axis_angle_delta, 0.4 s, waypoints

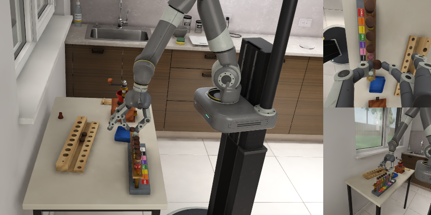R 439 -62 183, 14 6 -99, 96 -26 12, 19, tips 0 -22 176, 30 98 175, 0 21 178, -30 95 176. Base. Camera 887 1380 1059, -33 -83 -45, -94 33 9

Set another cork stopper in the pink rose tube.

position: -1.5 1.1 -0.5; rotation: 0.21 0.13 0.97 2.1; gripper: 0.5; thumb: 0.0 0.6 -0.2; index: 0.0 0.0 0.0; middle: 0.0 -1.0 -0.3; ring: 0.0 0.0 0.0
base: 0.0 0.0 0.0
